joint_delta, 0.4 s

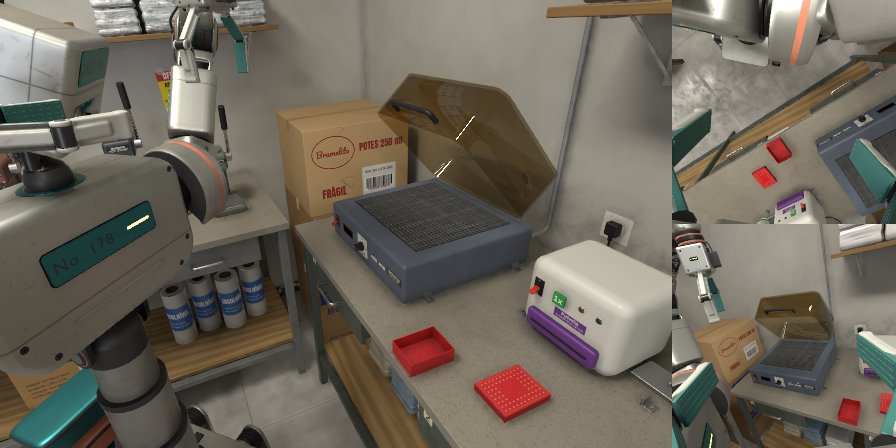R joints 82 36 -10 134 -104 82 10, 308 -83 1534, 25 96 -7, 97 -25 -1, 144. L joints 12 145 45 94 -89 164 151, 208 278 1522, -1 -3 -100, 1 100 -3, 144. Torso joints 371. Camera 725 -390 1613, -36 81 -46, 93 37 -7

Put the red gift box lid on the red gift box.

R500500500500500500500501 L497438483502517495485500
